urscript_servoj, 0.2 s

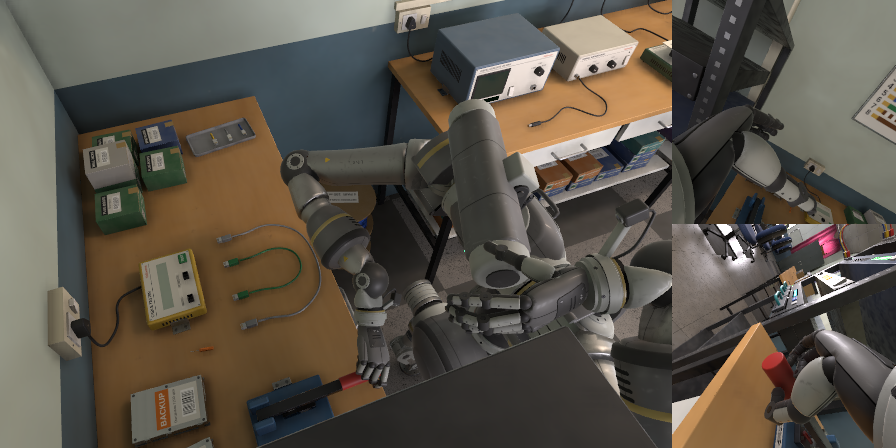R joints 110 34 -102 136 24 -43 31, 502 83 53, 39 24 -89, 0 97 26, 18, tips 14 19 90, 14 60 91, 5 37 62, -8 34 56, -18 33 50. L joints 148 64 -29 137 92 -98 135, 437 166 546, 54 -78 -30, -83 -55 -7, 81, tips 13 10 103, 18 -89 104, 3 -89 105, -11 -90 102, -24 -88 86. Torso joints 127. Camera 690 371 1004, -22 -57 -79, -93 36 1
servoj([1.9260, 0.5924, -1.7857, 2.3692, 0.4232, -0.7526, 0.5431]) # right
rq_move(199) # right
set_thumb([0.014, 0.019, 0.090]) # right
set_index([0.014, 0.060, 0.091]) # right
set_middle([0.005, 0.037, 0.062]) # right
set_ring([-0.008, 0.034, 0.056]) # right
set_little([-0.018, 0.033, 0.050]) # right
servoj([2.5863, 1.1090, -0.5048, 2.3832, 1.6103, -1.7057, 2.3523]) # left
rq_move(0) # left
set_thumb([0.013, 0.010, 0.103]) # left
set_index([0.018, -0.089, 0.104]) # left
set_middle([0.003, -0.089, 0.105]) # left
set_ring([-0.011, -0.090, 0.102]) # left
set_little([-0.024, -0.088, 0.086]) # left
set_torso([0.127])

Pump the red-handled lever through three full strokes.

servoj([2.0352, 0.5904, -1.7419, 2.3805, 0.6085, -0.7612, 0.5595]) # right
rq_move(201) # right
set_thumb([0.014, 0.018, 0.090]) # right
set_middle([0.004, 0.036, 0.064]) # right
set_ring([-0.009, 0.034, 0.056]) # right
set_little([-0.018, 0.033, 0.051]) # right
servoj([2.5883, 1.1084, -0.5041, 2.3823, 1.6114, -1.7068, 2.3522]) # left
